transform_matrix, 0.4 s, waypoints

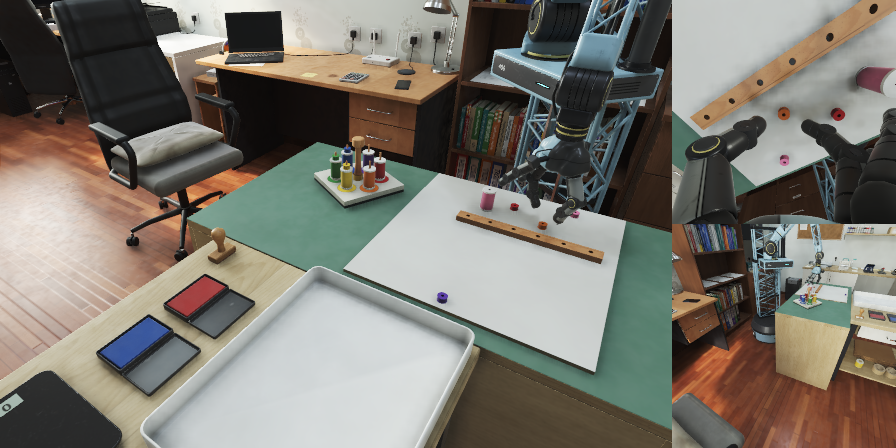R 330 457 849, 0 -1 -100, 14 -99 1, 47, tips 0 -36 176, 30 124 157, 0 34 178, -30 123 158. Base. Camera 1013 1183 1390, -19 -81 -56, -97 24 -2
matrix: 0.990 0.144 0.000 0.330 0.144 -0.990 -0.010 0.457 -0.002 0.010 -1.000 0.849; gripper: 0.047; thumb: 0.000 -0.036 0.176; index: 0.030 0.124 0.157; middle: 0.000 0.034 0.178; ring: -0.030 0.123 0.158
base: 0.000 0.000 0.000

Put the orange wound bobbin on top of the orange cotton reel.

matrix: 0.989 0.146 -0.001 0.331 0.146 -0.989 -0.003 0.457 -0.001 0.003 -1.000 0.837; gripper: 0.048; thumb: 0.000 -0.037 0.176; ring: -0.030 0.125 0.156
